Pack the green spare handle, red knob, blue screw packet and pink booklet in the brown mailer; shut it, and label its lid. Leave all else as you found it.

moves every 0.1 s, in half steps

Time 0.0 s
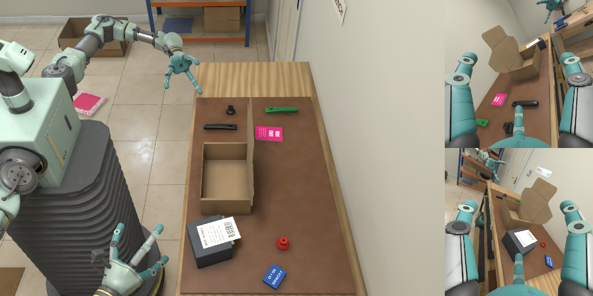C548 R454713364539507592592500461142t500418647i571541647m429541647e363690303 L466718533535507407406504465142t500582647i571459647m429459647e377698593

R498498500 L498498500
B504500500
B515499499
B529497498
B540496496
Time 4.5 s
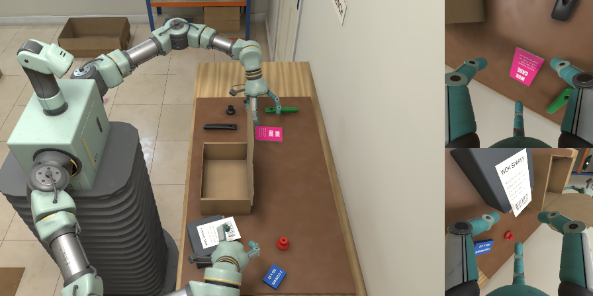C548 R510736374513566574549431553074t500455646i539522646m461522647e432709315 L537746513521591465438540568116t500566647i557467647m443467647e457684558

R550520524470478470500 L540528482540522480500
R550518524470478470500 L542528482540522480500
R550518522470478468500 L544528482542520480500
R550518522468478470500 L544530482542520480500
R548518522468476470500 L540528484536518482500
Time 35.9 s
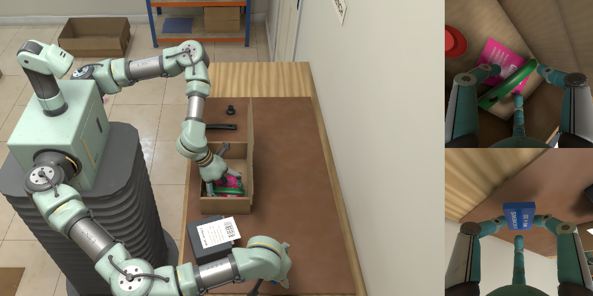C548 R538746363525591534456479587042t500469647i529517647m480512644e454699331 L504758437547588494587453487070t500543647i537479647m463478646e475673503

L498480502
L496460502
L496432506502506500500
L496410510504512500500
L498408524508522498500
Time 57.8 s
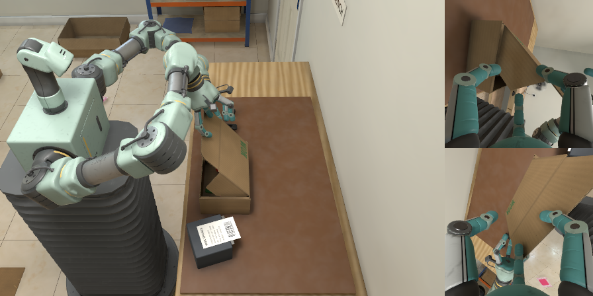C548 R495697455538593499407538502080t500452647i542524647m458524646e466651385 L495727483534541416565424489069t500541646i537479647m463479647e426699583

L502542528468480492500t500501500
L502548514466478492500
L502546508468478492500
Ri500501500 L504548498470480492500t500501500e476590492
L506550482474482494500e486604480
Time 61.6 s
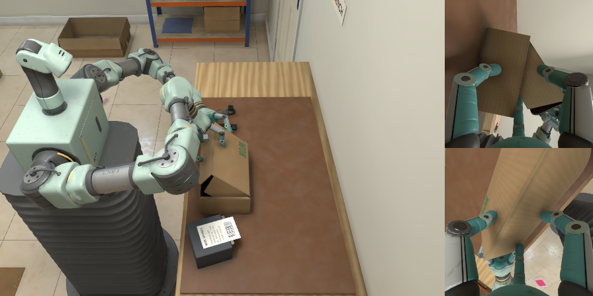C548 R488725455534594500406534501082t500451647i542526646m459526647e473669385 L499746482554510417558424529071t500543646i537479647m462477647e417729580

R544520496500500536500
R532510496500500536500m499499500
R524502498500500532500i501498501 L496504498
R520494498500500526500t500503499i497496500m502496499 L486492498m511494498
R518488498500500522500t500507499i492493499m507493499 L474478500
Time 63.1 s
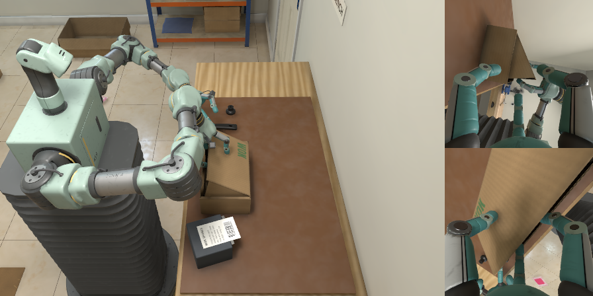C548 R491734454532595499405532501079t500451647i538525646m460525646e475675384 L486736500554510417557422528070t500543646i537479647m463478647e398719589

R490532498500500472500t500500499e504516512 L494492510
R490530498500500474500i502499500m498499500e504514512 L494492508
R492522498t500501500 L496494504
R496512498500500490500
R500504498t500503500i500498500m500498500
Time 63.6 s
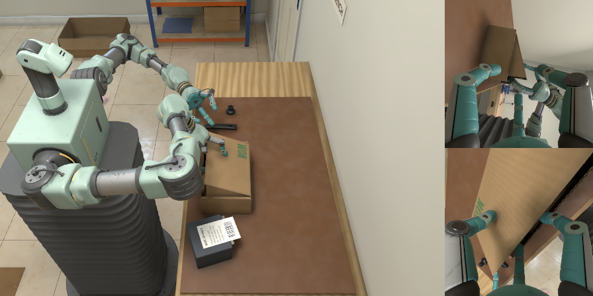C548 R490738454545589499411545501081t500449647i540525646m459526646e475677386 L485736501554510417557422528070t500543646i537479647m463478647e396718589

Rt500506500i496495500m504496500
Rt500508500i495494500m506495500
Rt500508499i494494499
Ri496496499m504496499
Rt500505500i499497500m501498500
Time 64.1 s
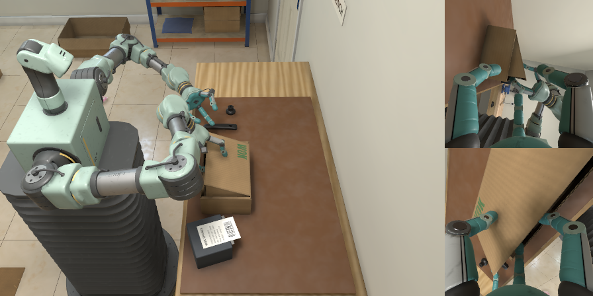C548 R490738454545589500411545501075t500452646i537523646m462524646e475677386 L486736501554510417557422528070t500543646i537479647m463478647e396718589

Rt500503500i501498500m499499500
R500498498500500502500i501499500
R500496498500500508500t500501500i503500500m497500500
R502494498500500514500t500497500i507502501m494502500
R502492498500500524500t500495500i509503501m492503500
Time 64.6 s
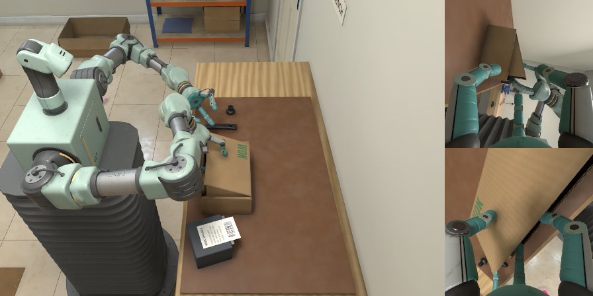C548 R490738454541591499409541501083t500448647i540526647m459526647e476677385 L485736501554510417557422528070t500543646i537479647m463478647e396718589

R500490498500500532500t500495500i509503500m492502500
R496492498500500538500i507502500m494501500
R490498498502500542500i504501500
R486510498502500542500i501500500m499500500
R486524498502500538500
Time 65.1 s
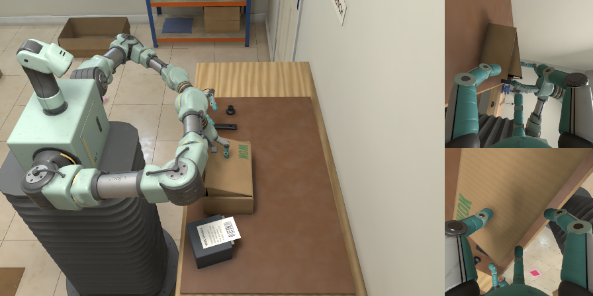C548 R488738454515599500401515502095t500443646i548528647m452527647e476679384 L486736501554510417557422528070t500543646i537479647m463478647e396718589

R486532498500500528500t500502500m501500500
R490534498
R490526498500500508500t500503501
Rt500504501
Rt500505501
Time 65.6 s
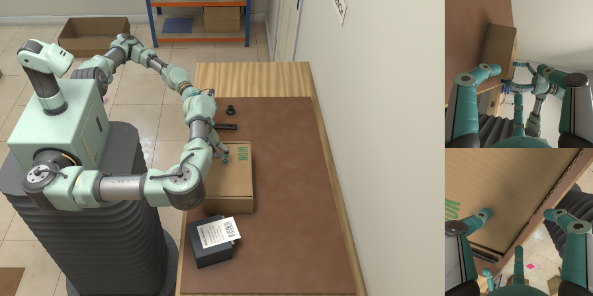C548 R487743455506600500400506502096t500442647i548528647m453527647e477684384 L486736501554510417557422528070t500543646i537479647m463478647e396718589

Rt500506500
hold
Rt500507500
R496490496t500510500i493496500m507496500
R494466494t500513500i490494500m510494500
R494442494t500512500i490494500m510494500
R498426498t500511500i490494500m510494500
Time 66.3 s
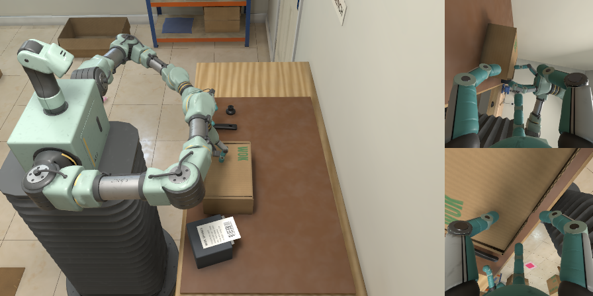C548 R486739454505600500400505502074t500455647i540523647m461523647e476682384 L486736501554510417557422528070t500543646i537479647m463478647e396718589

R500434500t500512500i489494500m510494500
Rt500503499i496498499m504498499
Rt500502500i498499500m502499500
R498494498t500502500i498499500m502499500
Rt500507499i493496499m507496499
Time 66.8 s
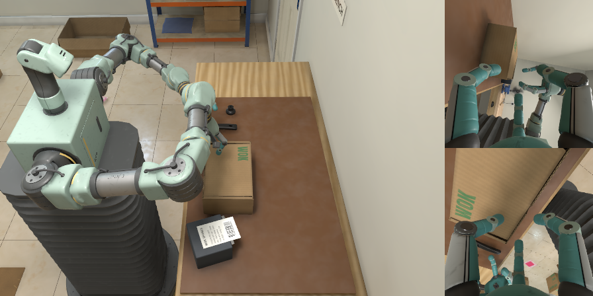C548 R487731454505600500400505502057t500463647i532518647m468518646e475676384 L486736501554510417557422528070t500543646i537479647m463478647e396718589

Rt500501500i499499500m501500500
Rt500504499i495497499m505497499
Rt500499501i501500501m499501501 B499494505
B496484513
B494472524
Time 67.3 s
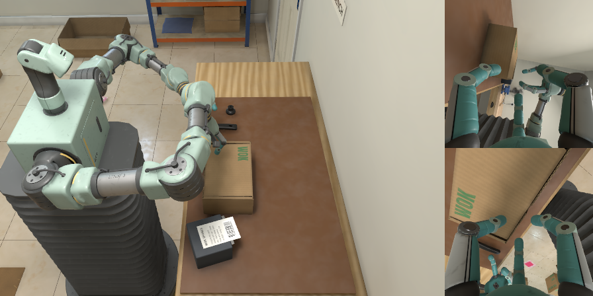C548 R486731455505600500400505501048t500467646i528516646m472516646e476676383 L485736502555510417557423528070t500543646i537479647m463478647e393718587

Rm499500500 B492461533
B490451542
R498498494500500500500 B489443549
B488437554
B488433558
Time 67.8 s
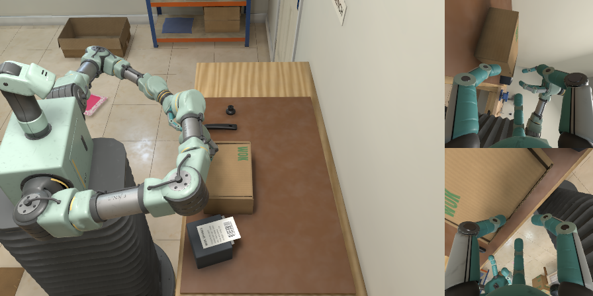C548 R479731444505600501401505485051t500466647i529516647m471517647e480676373 L471735490567510427551422536070t500543646i537479647m463478647e368717563

B487431560
B488431560
B488433557
B488437554
B489443549
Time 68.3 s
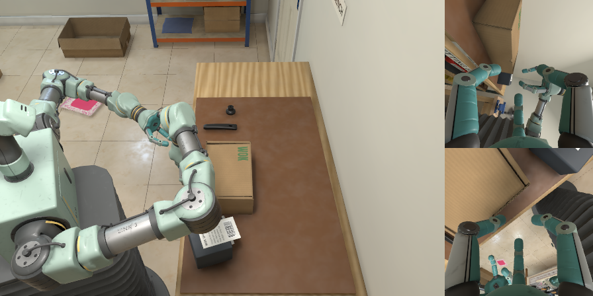C548 R473731431505600502406505465051t500466647i529516647m471517647e488676362 L455736474581510442543422546070t500543646i537479647m463478647e340718524

B490452542
R497498501 B492462533
B494473523
B497484513
hold
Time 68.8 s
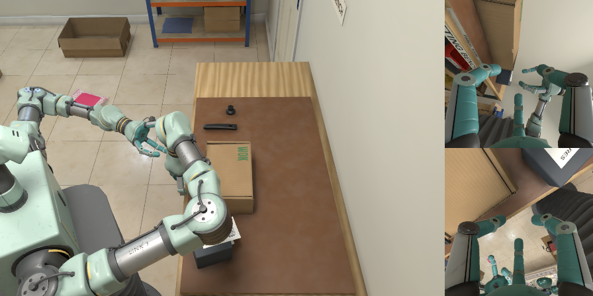C548 R471731423505600502411505456051t500466647i529516647m471517647e493676357 L449736464587510451538422550070t500543646i537479647m463478647e329718502

hold
hold
hold
hold
hold
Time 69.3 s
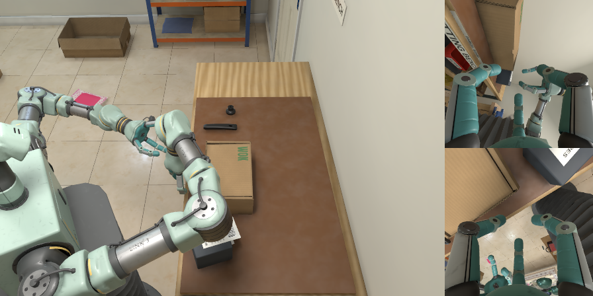C548 R471731424505600502411505456051t500466647i529516647m471517647e493676357 L449736465587510451538422551070t500543646i537479647m463478647e329718502

hold
hold
hold
hold
hold
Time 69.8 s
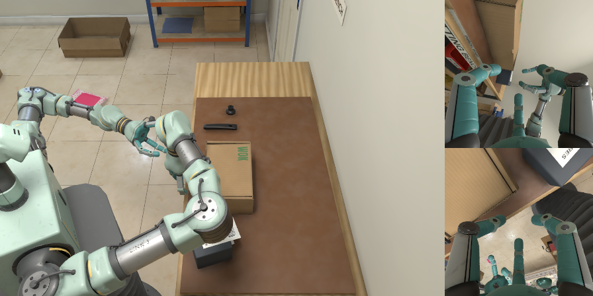C548 R471731424505600502411505456051t500466647i529516647m471517647e493676357 L449736465587510451538422551070t500543646i537479647m463478647e329718502

hold
R515498480507494504500 L505496498507502504500t500497500i497502500m503502500
R530498464512488506500 L513496500515504510500t500489500i490506500m510507500
R545498447520482508500 L521494502522508514500t500488500i490506500m510507500
R553496440522478509500 L526492502527510518500t500489500i489506500m511507500
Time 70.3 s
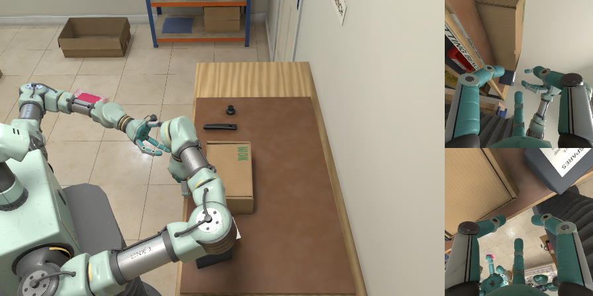C548 R475731420502600508413505451051t500466647i529516647m471517647e497678348 L451736465585517450542421545053t500534646i530483647m470483647e332714504

R558498435526474511500 L529492501528512519500t500498500i497502499m503502499
R567498431527472514500 L535488502532516521500t500495499i493504498m508504498
R572500425530470516500 L542486501536516521500t500496500i497502500m503501500e574494518
R582502419533468515500 L552484500542516524500t500497499i496502499m504502499
R584506415533468515500 L560482497544512525500t500500501i501499501m500500501
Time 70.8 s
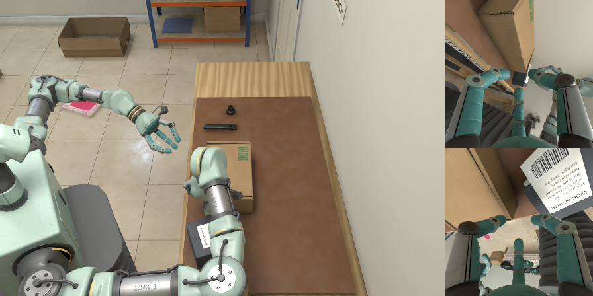C548 R489731407489596526424509436051t500466647i529516647m471517647e502687322 L458735466575540448557421521036t500527646i523487646m478487646e344709508

R588512412533468515500 L566480494543510526500t500499500i499501500m502501500
R585516413533468515500 L570478491543510526500t500496499i495503498m505503498
R583520417533468515500 L567476487543510526500t500499500i500500501m501501500
R578522423533468515500 L564476486544508525500m498499501
R571526433535468516500 L559476485544506525500
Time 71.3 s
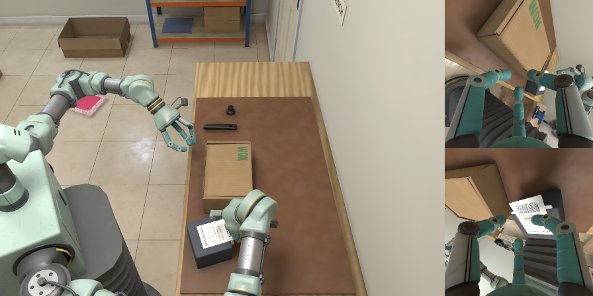C548 R506735390470585543439517423051t500466647i529516647m471517647e499697299 L472732464561567459572431493033t500525646i521488646m480488646e369704510

R556528448536468514500 L555476485544504525500
R538530466536468514500 L556476484543504526500
R523532481534468513500 L555476481541504526500
R514534491533468515500 L552478482536504523500
R508532497531470514500 L541480485527504518500
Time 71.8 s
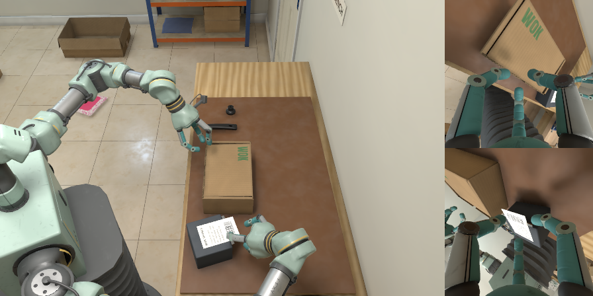C548 R514740383452570553453530417051t500466647i529516647m471517647e498705297 L483729462548585478581448474036t500526646i522487647m478487647e394690504

R504528500528474512500
R502520501522480509500 L509492496507502504500
R497510501513488505500
hold
L496498500
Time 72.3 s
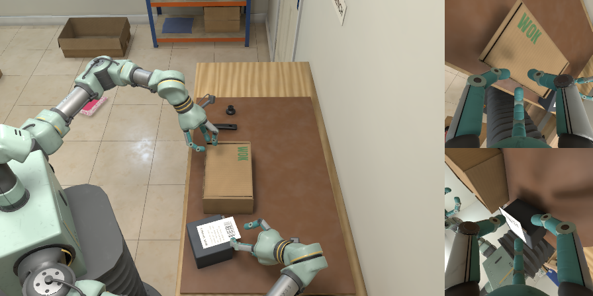C548 R515745383439557555463541416051t500466647i529516647m471517647e499710302 L487727461542590486584456468036t500526646i522487647m478487647e400686501

hold
hold
hold
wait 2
R495498502 L497498501
hold
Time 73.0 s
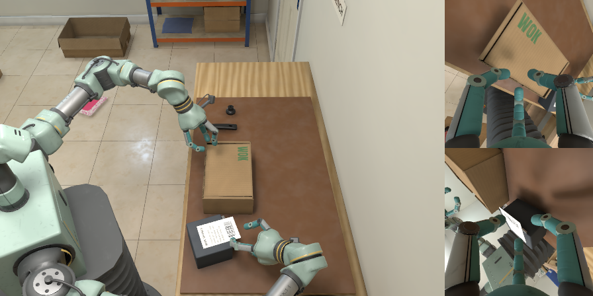C548 R515745383439557555464541416051t500466647i529516647m471517647e499710302 L487727461542590485584456468036t500526646i522487647m478487647e400686501

R495498502 L497498501
L497498501
R497496501
hold
R497496501t500503500i497499500m502499500
R486500511t500506500i495497500m504498500
R473504522i495497500m504498500
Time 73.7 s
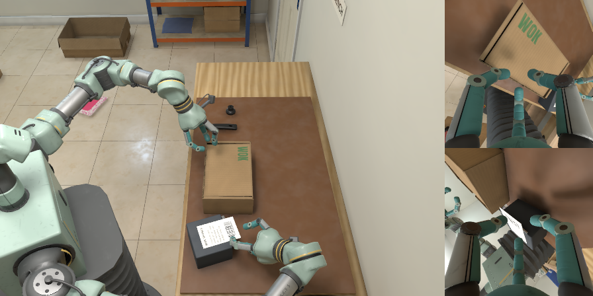C548 R514745384439557555464541416044t500470647i526515647m473515647e499710302 L487727461542590485584456468036t500526646i522487647m478487647e400686501

R467506530t500506500i495497500m504498500
R468504526t500506500i495497500m504498500
R477500518t500506500i495497500m504498500
Rt500506500i495497500m504497500
Rt500506500i494497500m504497500
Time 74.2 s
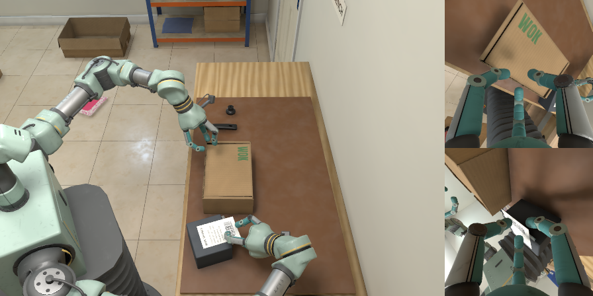C548 R510746388439557555464541416029t500479647i519511647m479512647e499712303 L487727461542590485584456468036t500526646i522487647m478487647e400686501

Rt500506500i494497500m504497500
Rt500506500i494497500m505498500
Rt500506500i494497500m505498500
Rt500506500i494497500m505498500
Rt500506500i494497499m505497500
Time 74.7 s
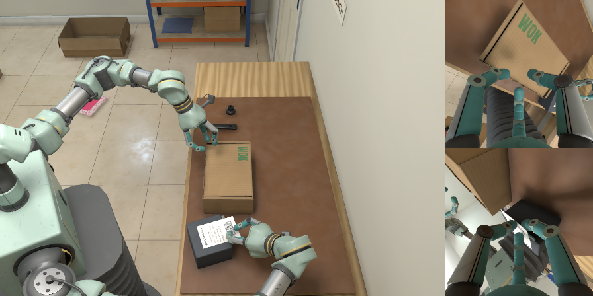C548 R510746388439557555464541416011t500488647i511506647m485509647e499712303 L487727461542590485584456468036t500526646i522487647m478487647e400686501

Rt500506500i494496499m505497500
Rt500506500i495497500m505497500
Rt500505499i495497499m506497499
R496500500t500501499i498499499m506497499
Rm507497499
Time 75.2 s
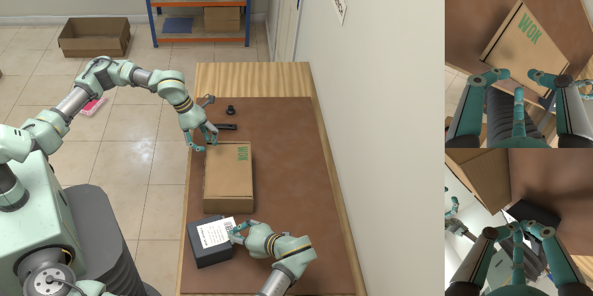C548 R510746388439557555464541416003t500493647i509505648m490504647e499712303 L487727461542590485584456468036t500526646i522487647m478487647e400686501

hold
Ri497498498
R497498501t500506497i490494494m508498495
R497492501t500512493i483491489m515494490
R498484499t500516491i478488485m521492486
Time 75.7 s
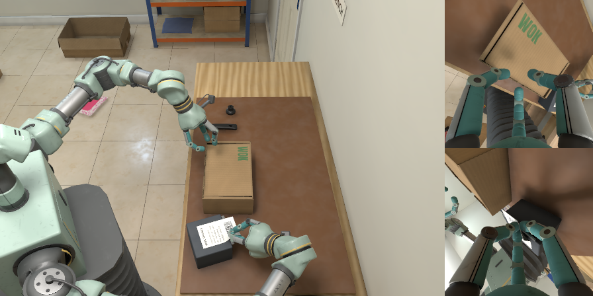C548 R510746388439557555464541416000t500493646i508504647m492502646e499712303 L487727461542590485584456468036t500526646i522487647m478487647e400686501

R502466496m520491487
R505448491i481488486
R512428486t500513493i483489488m517492489
R515414480t500510495i487491492m513495492
R516412481
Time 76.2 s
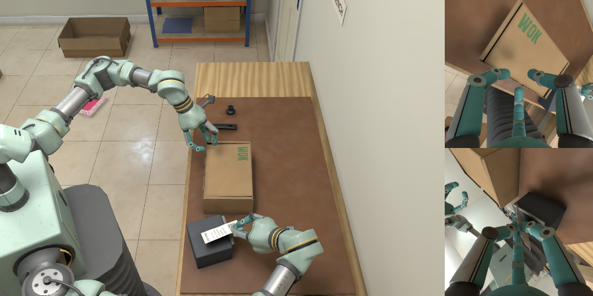C548 R512734386439557555463541416000t500494646i506505647m492502646e499707302 L487727461542590485584456468036t500526646i522487647m478487647e400686501

R515420483
R510442489i487490491
hold
hold
R496496498
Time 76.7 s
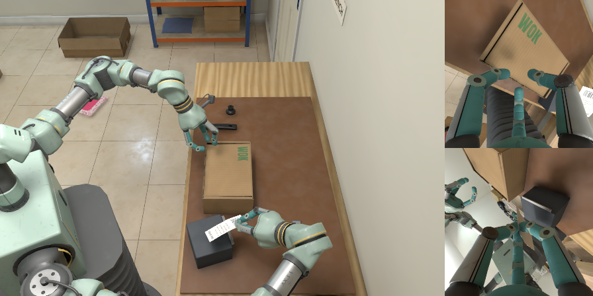C548 R514725384439557555464541416000t500494646i506505647m492502646e500701303 L487727461542590485584456468036t500526646i522487647m478487647e400686501

hold
hold
hold
R496488525506502496500
R493480553514504494500
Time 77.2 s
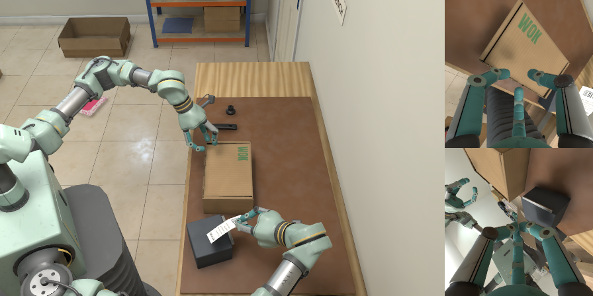C548 R514725386440557556464543417000t500494646i506505647m492502646e500701303 L487727461542590485584456468036t500526646i522487647m478487647e400686501

R493472588524506492500
R490470612531508491500
R490472628537510490500
R489480631539512489500t500511494i486490490m515494491
R490492632539514489500t500512493i484489489m516493490
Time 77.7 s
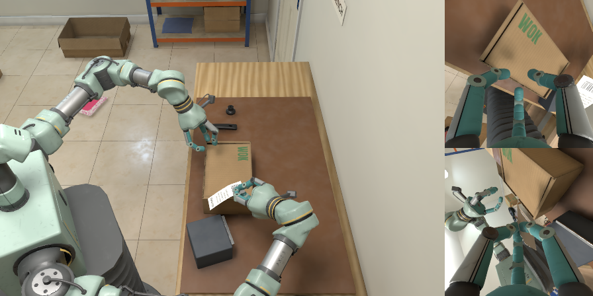C548 R513720410447546571463563432000t500494646i506505647m492502646e501706313 L487727461542590485584456468036t500526646i522487647m478487647e400686501

R490502632539514486500t500514492i482488487m518492488
R494514630538514483500i481487486m519491487
R494522625534512482500
R496526608529510483500
R495526588524508488500 L499500493
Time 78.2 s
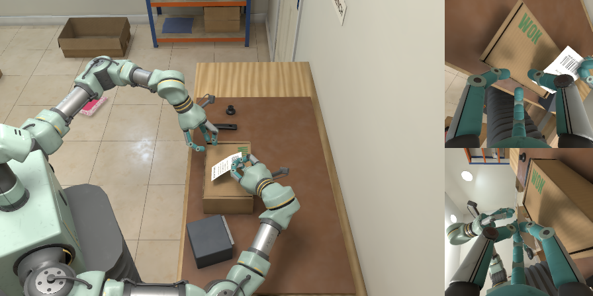C548 R513723437457532584466581452000t500495646i506505647m493502646e500717327 L487727461542590485584456468036t500526646i522487647m478487647e400686501

R495534554 L511508470
R494546524508504497500t500510495i487491491m513494492 L526518441
R495552504 L545524422
R496550495 L555524420500500500500
R498532495t500510494 L545536442
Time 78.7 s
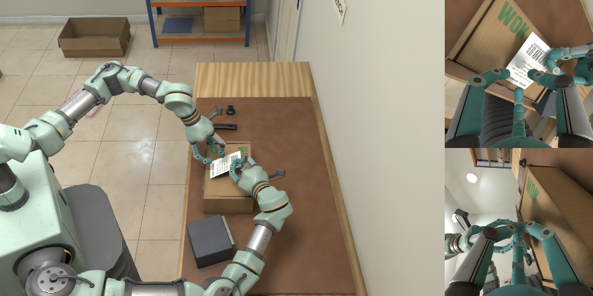C548 R512732442460528587467584457000t500494646i506505647m492502646e497725332 L493731451542590485584456468036t500526646i522487647m478487647e409687496

L527548469
R496502498 L509552491
L503542499
L498528499
L498516499
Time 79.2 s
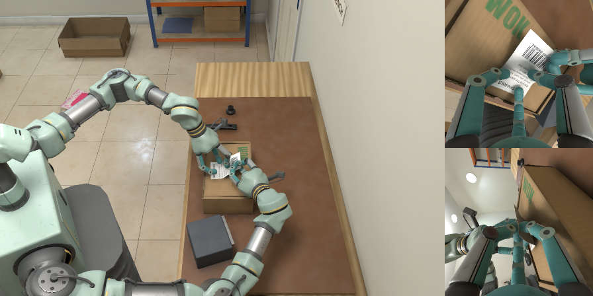C548 R512734442460529587467584457000t500494646i506505647m493503646e497726332 L497740447542590485584456468035t500526646i522487647m478488647e413693494

L499510497
R498496499 Lt500500501m499499500
Ri486490491
Lt500501501
Rt500511494i486490490m514493491 L498504499
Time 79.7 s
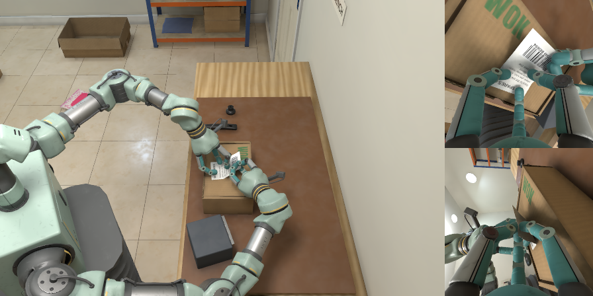C548 R512734442460529587467584457000t500494646i507505647m493503646e497726332 L497741447542589485584455468034t500525647i521488646m478488646e413693494

Rt500512493i484489489m516492490 Li502498501m499498501
Rt500506497i491494495m508496495 L498504499
R498496499t500499500i499500500m499500500 L498506499i502497501m499497501
Rt500498500i501501500m498501500 Lt500502500
R500496500t500497500i502501500m498501500 L498508499i503497501
R502498501t500497500i503502500m497502500 Lm498496501
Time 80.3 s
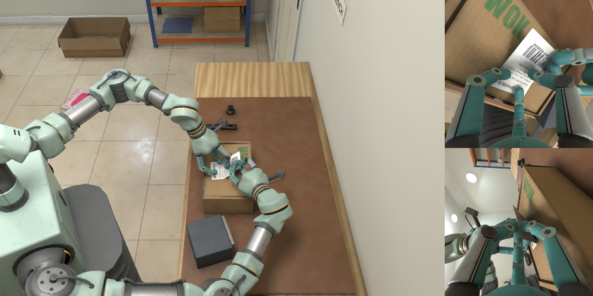C548 R512734442460529587467584457003t500492646i508506647m491504646e497726332 L497741447542589485584455468035t500527647i522488646m478488646e413693494

R504498500t500491500i507503499m494504500 Lt500500501
R505498498t500491500i509503499 Lt500499500i503496502
R505498498i509502499m496503500
R508498497i507500499m498502500 Lm498495502
R508496497 Li504495502
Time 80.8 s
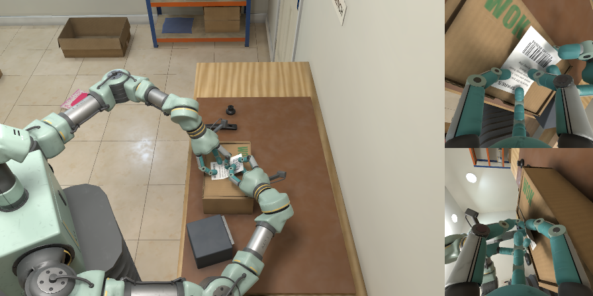C548 R513734442459528587467584457020t500483646i516513647m485508646e497725333 L497741447542589485584455468034t500526647i522488646m478488646e413694494

R510496498i503496499
R510496498i501494499
R511496497i501493499 Li504494503m497494503
R511496497i500492499
R511494497i501492499 Lm497493503
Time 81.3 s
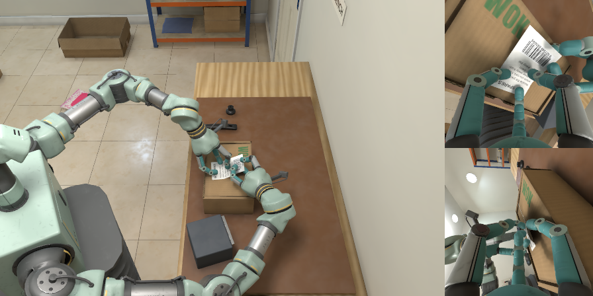C548 R515734442459528587467584457022t500482646i517513647m485509646e497725334 L497741447543589485583455468034t500526647i522488646m479489646e413693494

R513494497i501491499 Li504493502m496493502
R517494498i501491499 Lm496492502
R517496498i499497500
R512500499i498503500
Ri498504501 Li504493502m495492502
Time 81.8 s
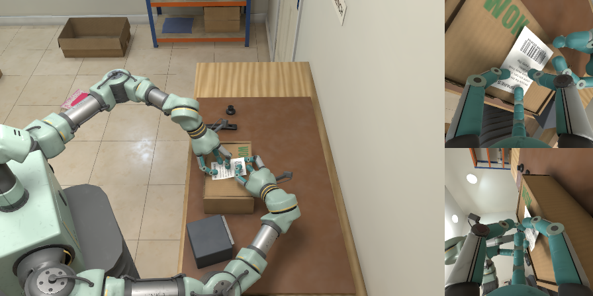C548 R518734442460528587467584457019t500482646i517506646m485509646e497723336 L498740447543589485583455468035t500526647i522487646m479488647e413693494

hold
hold
Li505493502m495492502
Lm494492502
R499496497 L495506502
R509494491 L495496502
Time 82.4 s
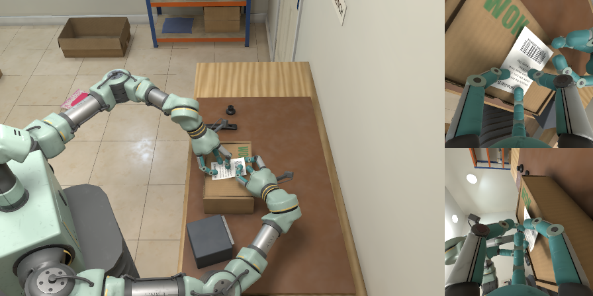C548 R519734442460528587467584457019t500482646i516509647m485509646e497723336 L498740447543589485583455468036t500526647i522487646m478487646e413693494

R518494482498500499500 L500484500
R515496467489500495500 L528480494499496502500
R501500454479500489500 L556482488500492500500
R491502448472500485500 L558494487i499503499m502503499
R485506450467500485500 L541506490i497505499m504506499
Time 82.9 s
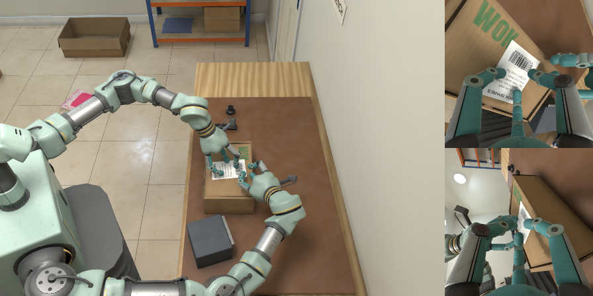C548 R521734434462540583471580448019t500482646i516509647m485509646e499719330 L505739446542590486585456471043t500526647i526482648m474482648e419692489

R482506457467500485500 L518516496i496505499
R478508464467500485500 L504516500i497503499m503504499
R483514476476500490500 L498502504i498502499
R489522487 L504488502
R496522495 L539480502
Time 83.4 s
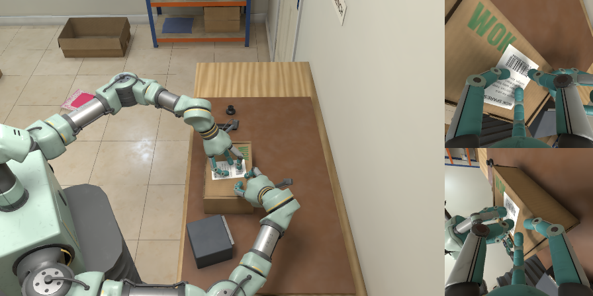C548 R518738428466557575477572434019t500482646i515508646m485509646e501713324 L507740446542590487585456471036t500526647i522487646m477487647e421693488

L572480501
L572494499
Ri503504501 L552508500
Ri503506501 L522516500
Ri504507502 L504518502
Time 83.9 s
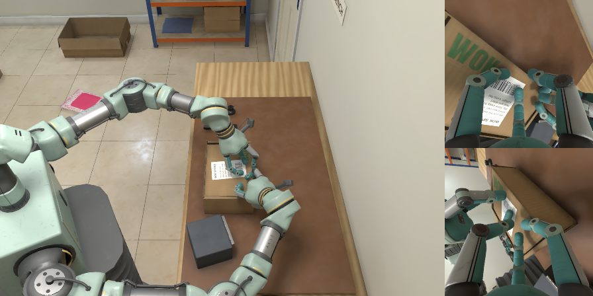C548 R518739428466557574477572434017t500482646i513505645m485509646e501713324 L519740446542590487585456471035t500526647i522487646m478488646e428692480

Ri505508503 L488512501
Ri505508503 L478512500
Ri504508503 L460510500i500498501m499497501
Ri504509502 L442508499
Ri505509503 L428508499i500495501m497494502
